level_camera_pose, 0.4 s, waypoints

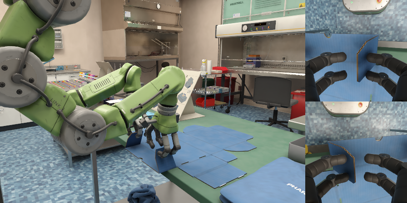R 21 333 739, -13 97 20, -52 -24 82, 28, tips 18 -22 130, 18 21 130, -18 21 130, -18 -21 129. L -57 335 872, 13 97 -20, -50 24 83, 31, tips 18 24 130, 18 -23 130, -18 -24 130, -18 25 131. Base. Camera 383, 0 21 98, 100 1 0
R505583435487597520448476582028t500500500i500500500m500500500r500500500 L486584468513597480450524583031t500500500i500500500m500500500r500500500 B500500500

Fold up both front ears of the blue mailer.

R503588438484596525449470581033t500498501i500503501m500503501r500496501 L487588465515596475451529582032i500499500m500499500r500501501
